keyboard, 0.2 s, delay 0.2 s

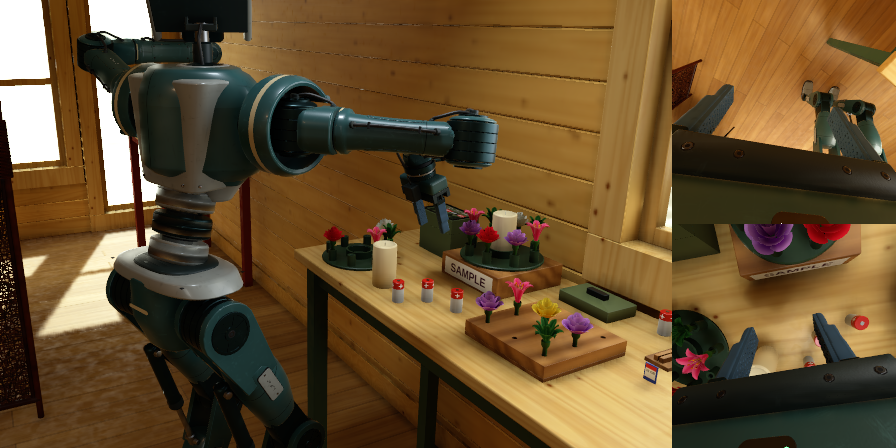R 224 437 1421, 28 95 16, 53 -1 -85, 65. L -350 299 1867, 0 100 0, 75 0 -67, 110. Base. Camera 595, 0 30 95, 100 -1 0

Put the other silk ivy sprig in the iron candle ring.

R> d14 f4 s44 e5
